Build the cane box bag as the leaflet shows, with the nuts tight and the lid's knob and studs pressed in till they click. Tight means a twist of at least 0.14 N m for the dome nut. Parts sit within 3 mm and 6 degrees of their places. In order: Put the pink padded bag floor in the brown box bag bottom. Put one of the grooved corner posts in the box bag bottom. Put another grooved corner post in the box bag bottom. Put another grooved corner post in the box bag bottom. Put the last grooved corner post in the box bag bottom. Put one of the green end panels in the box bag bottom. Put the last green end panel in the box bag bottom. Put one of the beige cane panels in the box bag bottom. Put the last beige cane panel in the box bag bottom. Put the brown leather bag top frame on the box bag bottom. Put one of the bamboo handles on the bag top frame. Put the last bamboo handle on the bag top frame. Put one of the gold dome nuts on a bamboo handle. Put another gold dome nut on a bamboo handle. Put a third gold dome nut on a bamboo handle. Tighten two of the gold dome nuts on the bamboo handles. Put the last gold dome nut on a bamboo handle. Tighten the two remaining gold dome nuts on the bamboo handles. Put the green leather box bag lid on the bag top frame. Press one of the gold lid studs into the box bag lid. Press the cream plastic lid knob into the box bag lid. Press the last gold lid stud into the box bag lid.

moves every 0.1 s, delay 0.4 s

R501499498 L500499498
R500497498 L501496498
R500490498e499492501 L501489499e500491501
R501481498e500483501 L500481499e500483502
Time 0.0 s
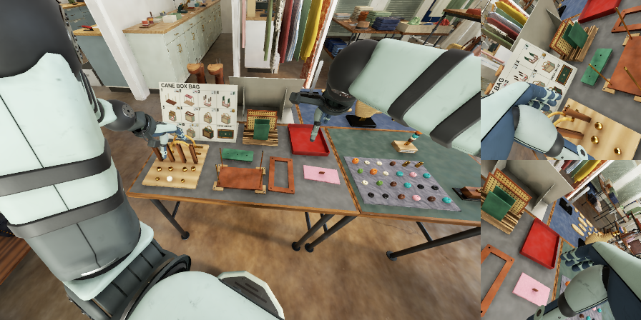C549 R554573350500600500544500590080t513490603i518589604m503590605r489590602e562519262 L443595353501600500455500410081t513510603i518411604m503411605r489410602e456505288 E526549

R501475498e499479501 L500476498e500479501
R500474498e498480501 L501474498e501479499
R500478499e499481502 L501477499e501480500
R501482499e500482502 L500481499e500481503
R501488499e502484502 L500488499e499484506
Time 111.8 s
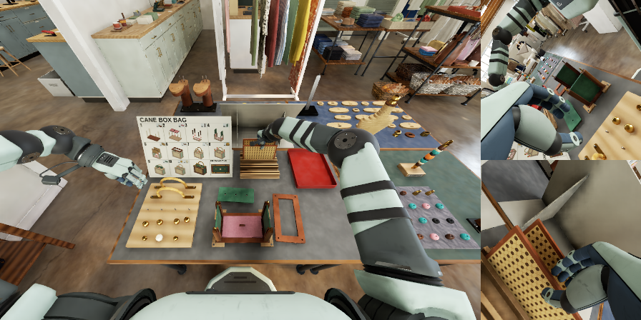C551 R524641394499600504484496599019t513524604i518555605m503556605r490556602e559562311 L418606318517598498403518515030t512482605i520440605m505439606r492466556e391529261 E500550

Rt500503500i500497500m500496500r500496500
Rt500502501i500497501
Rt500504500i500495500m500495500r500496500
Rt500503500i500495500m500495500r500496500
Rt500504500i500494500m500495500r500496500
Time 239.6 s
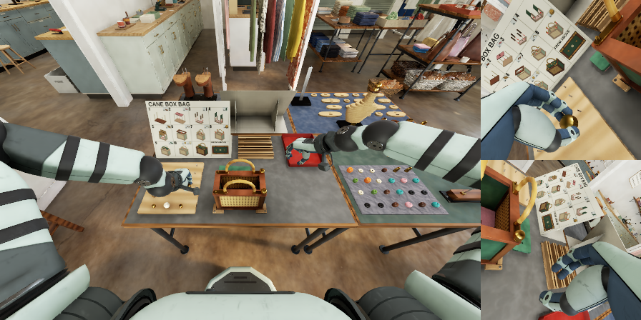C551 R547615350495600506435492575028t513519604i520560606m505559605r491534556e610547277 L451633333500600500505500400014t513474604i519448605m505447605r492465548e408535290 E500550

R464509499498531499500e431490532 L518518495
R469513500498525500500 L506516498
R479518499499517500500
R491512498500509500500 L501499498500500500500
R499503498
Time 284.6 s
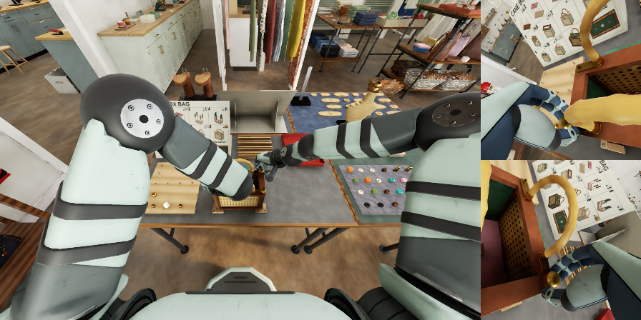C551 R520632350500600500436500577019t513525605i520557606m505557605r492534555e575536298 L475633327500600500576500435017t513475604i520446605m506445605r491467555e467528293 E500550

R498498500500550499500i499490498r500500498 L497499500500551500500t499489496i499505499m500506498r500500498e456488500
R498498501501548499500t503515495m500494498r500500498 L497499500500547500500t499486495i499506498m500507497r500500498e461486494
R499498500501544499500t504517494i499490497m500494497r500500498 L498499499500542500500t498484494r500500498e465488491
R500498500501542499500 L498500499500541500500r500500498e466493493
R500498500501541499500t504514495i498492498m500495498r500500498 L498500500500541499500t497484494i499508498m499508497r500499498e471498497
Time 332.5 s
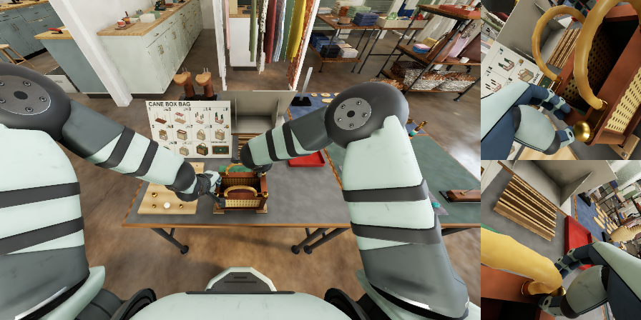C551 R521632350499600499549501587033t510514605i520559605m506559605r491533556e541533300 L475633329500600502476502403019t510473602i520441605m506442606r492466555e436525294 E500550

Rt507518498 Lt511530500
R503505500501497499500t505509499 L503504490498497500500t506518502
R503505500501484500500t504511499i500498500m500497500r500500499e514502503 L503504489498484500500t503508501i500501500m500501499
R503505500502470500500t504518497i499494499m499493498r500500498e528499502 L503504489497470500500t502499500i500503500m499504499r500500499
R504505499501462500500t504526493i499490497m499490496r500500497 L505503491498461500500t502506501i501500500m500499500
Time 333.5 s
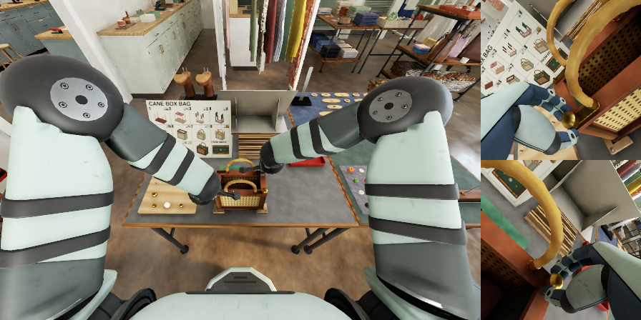C551 R521633350500600498503502600014t514527602i519554604m505555604r491534553e552531300 L476633327501600499522499402022t512478604i520443605m505443605r492466555e454523293 E500550

Ri500499500 Lt499496500i500501500m500499499
Rt500501500m500499500 L499499498501501500500t499500500m500500499
L500499498t500493498i499505499m500506499r500500499
R501499499500501501500 L500500499500501500500t501484495i498510497m499510497r500500497
R499499499500503500500 L499500499500503500500t502478491i498514495m499512495
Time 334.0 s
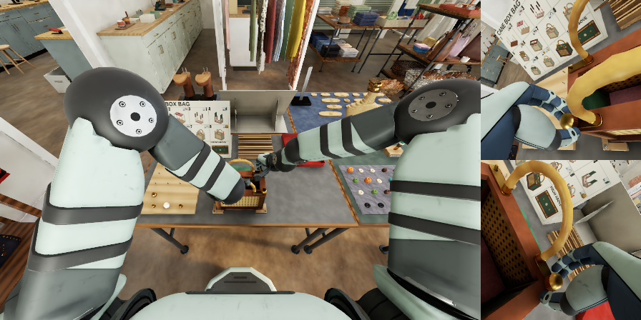C551 R521633350500600499468501595027t513519604i520560606m505559606r491534556e565531298 L476633327500600499556499417018t513476605i520446606m505444605r492466556e466526291 E500550

R499500499500514500500 L499499499500514500500t501485495i498510497m500508497
R498499499500528500500 L498499499500528500500t501486495i498509497m500506498r500500498
R497499499501534499500 L498499499500535500500t500484494i498510497m500507498r500500498
R497499500501536499500 L497500499500536500500t499485495i499509497r500500498e454498508
R498499501500536499500 L498500500500536500500t497484494i499510497r500500498
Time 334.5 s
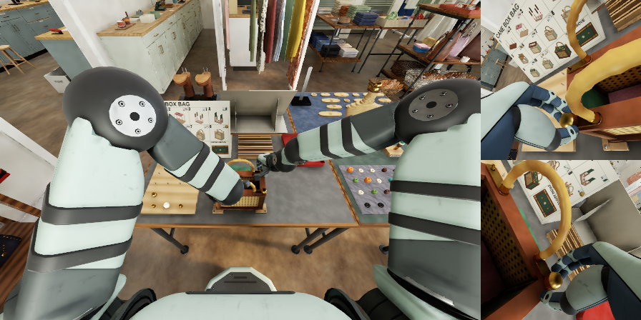C551 R521633350500600499473501596026t513520604i520559605m506558606r491534556e565531298 L475633327500600500552500414013t513473604i521447605m505447604r492466553e466525291 E500550

R499499500500534499500 L499500500500534500500t497485494m500504498r500500498
R500499499501523500500 L500500500500522500500i498511496r500500498
L500500499500508500500t497483494i498513496r500499498
L502499499t498481493i497515495m501503499
Lt497480492
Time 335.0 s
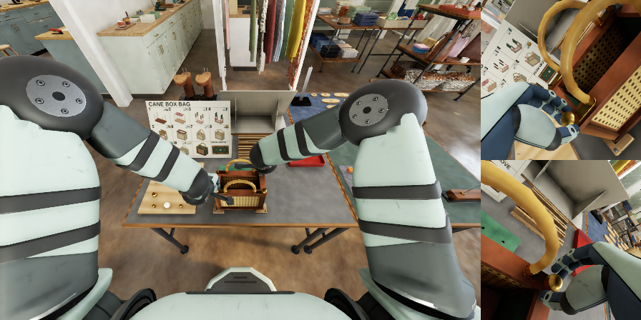C551 R521633350500600499536501593026t513520604i520559605m506558606r491534556e546532300 L475634327500600500489500401013t515473604i520445606m504451604r492466550e447524294 E500550

L501499499500501500500m501505498r500499499
hold
hold
hold
R501500499
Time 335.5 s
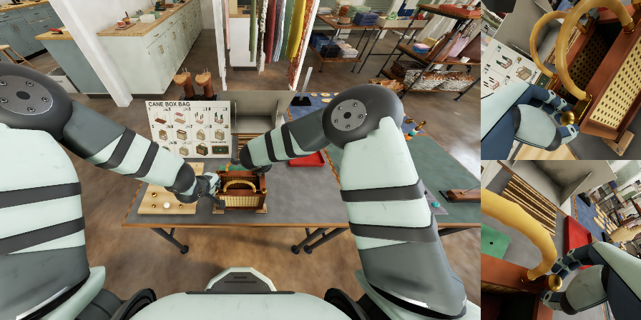C551 R520633350500600500548500587026t513520604i520559605m506558606r491534556e541534300 L475634327500600500477500403013t515473604i520445606m505450604r492465548e436525294 E500550

R500500499
Lt496480492m500505498r500499499
R500500499
hold
hold
Rm500501500 Lt496484494i499512496m500504498
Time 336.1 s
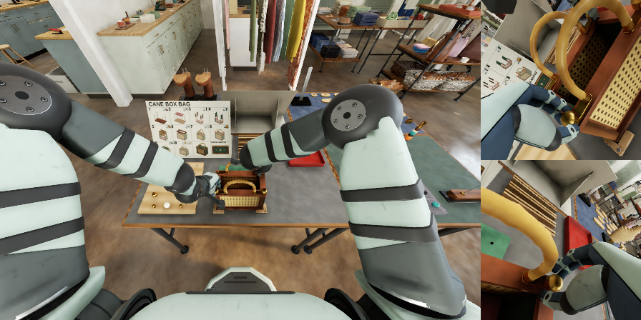C551 R520633350500600500548500588026t513520604i520559605m506558606r491534556e541534300 L475634327500600500476500403013t515473604i520445606m505450604r492464547e436525294 E500550

L501500499t498494498i500505499m500501499
Lt500501500i500499500m500499500
hold
Lt500501500i499499500m500499500
L501499499i499499500m500499500
Lt500502500i499497500m500497500
Lt500504500i500495500m500495501
Lt500505500i500497500m500495500
Lt499503500r500501501
Li500501499m501498500r500501504
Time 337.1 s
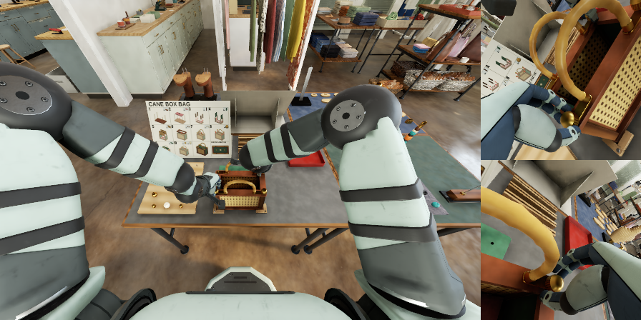C551 R520633350500600500548500588026t513520605i520559605m506559606r491534556e540534301 L475634327500600500476500403017t515475604i520443606m504448604r492463547e436525294 E500550

R501499499 L501500499t498501500r500501505
Lm501499501
Li500501500m500499501r500501504
R501500498 L501499498r500501504
hold
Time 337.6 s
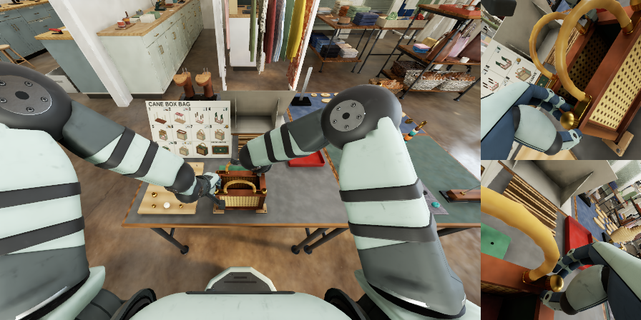C551 R520633350500600500548500588026t513520605i520559605m506559606r491534556e540534301 L475633327500600500476500403026t514479604i520440605m505443604r492464549e436525294 E500550

L501499499r500501502
R501499499
hold
hold
hold
hold
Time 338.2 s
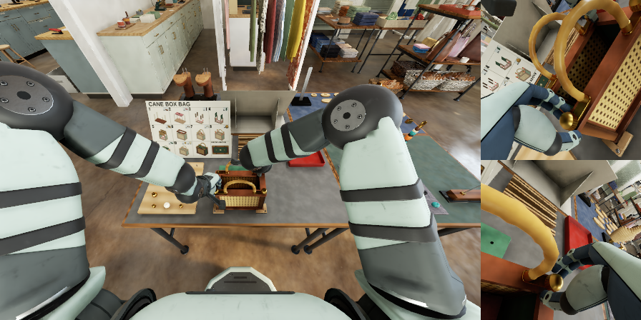C551 R521633350500600500548500588026t513520605i520559605m506559606r491534556e541534301 L476634327500600500476500403026t513480604i520441605m505441605r492466555e436525294 E500550

R500499499
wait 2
R500499498500484500500m500499500 L500499499500484500500
R499499498500468500500 L500499499500468500500
R502499498499462501500 L503498498500461501500
R504500498499457501500e551499498 L504498498500456501500
R502500498500454501500t500501500i500499500m500498500e555504498 L502499499501454500500i500501500m500501500
R500499499501469501500t500505500i500495500m500494500 L500499499501469500500t500496500i500504500m500505500
Lt500493500i500508500
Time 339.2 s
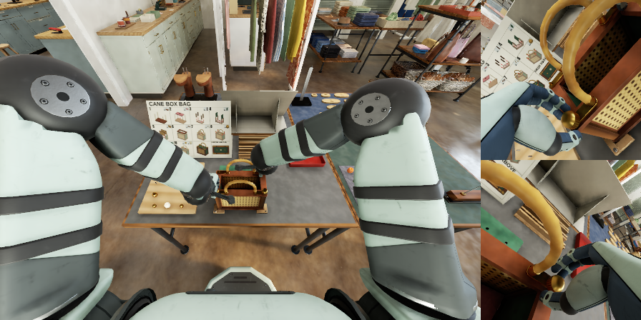C551 R521633350500600500519500598026t513520605i520559605m506558606r491534556e547532300 L476634327500600499506499400026t513480604i520441605m505441605r492466555e449523293 E500550

Rt500505500i500495500m500494500 Lt500491500i500505500m500501500
Rt500504500i500500499m500499500 Lt500497500i500505500m500499499
Rt500503499i500498500m500497499 Li500502499m500502499
R500500498500501500500t501513496i499495498m499493496r500500498 Lt501491497i499507498m500507498r500500499
Rt502520492i499489497m499488494 L500500499500501500500t502482493i498511496m500511496r500500497
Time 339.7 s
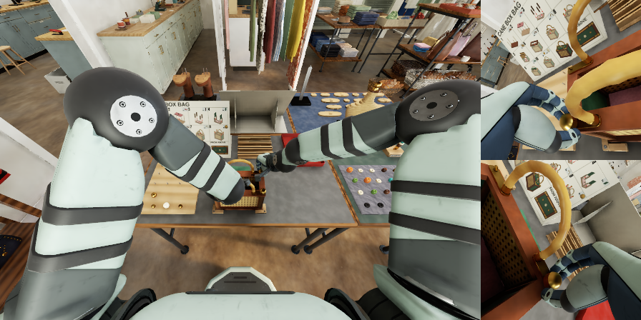C551 R520633350500600500468500595018t513524605i520555605m506554606r491534556e565531298 L475633327500600500556500417018t513476604i520446605m505444606r492466555e465525291 E500550

R499499499500502500500t503522491i498488496m499487494r500500497 L499500499500503500500t502481493i498512496m500510496
R499499499500514500500t502516495i499492498m500490496 L499499498500514500500t501486495i499508497m500507497
R499499499500528499500t501514495i499493498m500491496r500500498 L499499499500528500500m500507498r500500498
R499499500500535499500r500500498 L498499499500535500500r500500498e463496506
R498499500500537499500t502516494m499489495r500500498 L497499499500536499500t499485495i498510497r500500498
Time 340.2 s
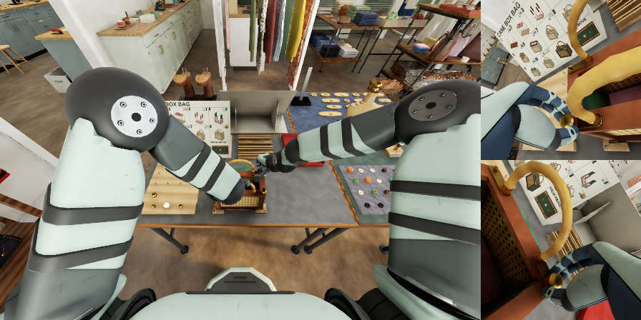C551 R520633350500600500469500595014t513526604i520553605m505553605r491534554e565532298 L475634327500600500555500416014t513473604i520447605m505446604r492466554e466526291 E500550

R499498500500537500500t504519493i498494498m499487494r500500498 L498500499500536500500t497483493i498512496m500508497r500500498
R499498500501535500500t506521492i498493498m499486494r500500498 L498500499500534500500t494480492i498513496r500500498
R500498500501523499500t508521492r500501498 L498500499500522500500t492480492r500500498
Rt510521492r500501498 L499500499500509500500r500499498
Rt512521492m499485493r500501498 Lt494481492
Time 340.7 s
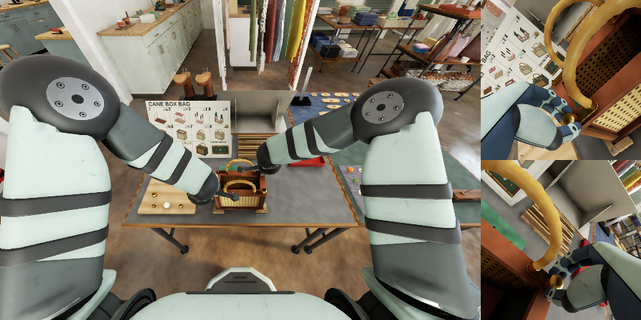C551 R520633350500600499523501597013t509527604i520551604m505554605r491534551e550531300 L475633327500600500503500400013t519473604i520446605m505448604r492466551e452523293 E500550

hold
hold
Rt510517494i499495498m500488495r500501499 Lt496484494i497511496m500506497r500499499
R501499499500499500500t504507498i499498499m501495498r500501500 L500500499500499500500t498494498i499504499m500502499r500499500
R501499499500497501500t500499500i500501500m501500500r500500501 L500500499500497500500t500501500i500499500m500499500r500501500
